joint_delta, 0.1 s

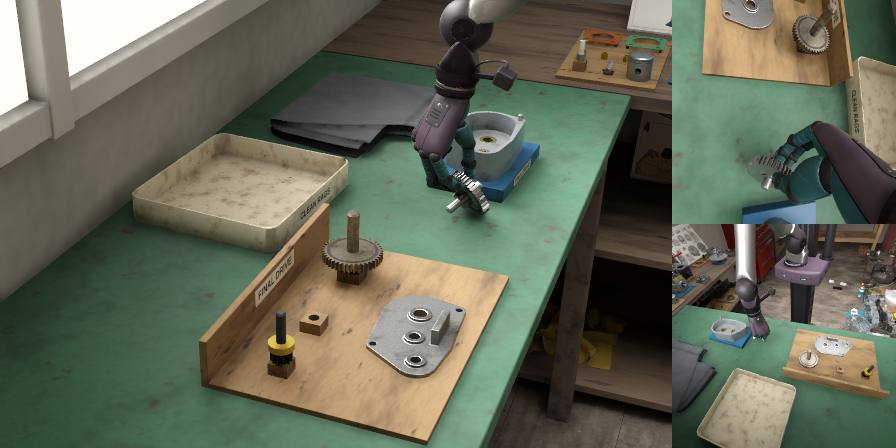R joints 21 46 27 99 -21 36 -47, 504 2 68, -23 -43 -87, 41 77 -49, 7, tips 15 37 124, 23 59 125, 6 58 126, -10 43 56, -22 42 51. Torso joints 689. Camera -77 1358 770, 45 -76 -47, -86 -51 1

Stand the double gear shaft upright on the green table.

R592497560531538459435493t502521491i499490496m499489495r500500500l500500500
